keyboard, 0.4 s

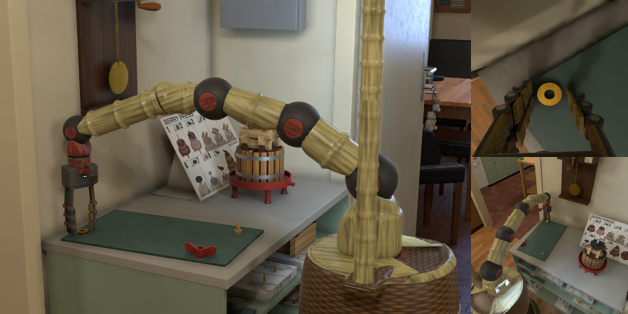R -435 685 1986, -1 100 1, 77 0 63, 49. Base. Camera 715, 0 24 97, 100 0 0

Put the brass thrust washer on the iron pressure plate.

> x48
